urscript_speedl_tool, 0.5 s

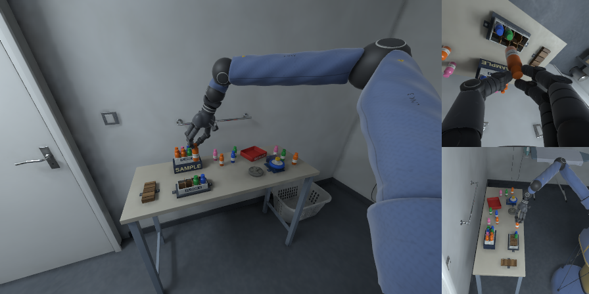R -128 307 668, -41 90 14, -70 -21 -68, 8, tips 0 -16 176, 15 20 178, -15 9 176. Base. Head -19 26. Camera 599, 0 44 90, 100 0 0

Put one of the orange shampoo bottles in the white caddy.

speedl(in_tool([0.044, 0.036, 0.200, -0.13, 0.05, -0.22]), a=5)
rq_move(255)
set_thumb([0.000, 0.000, 0.000])
set_index([0.000, 0.000, 0.000])
set_middle([0.000, 0.000, 0.000])
set_base([0.000, 0.000, -0.002])
set_head([0.00, 0.00])
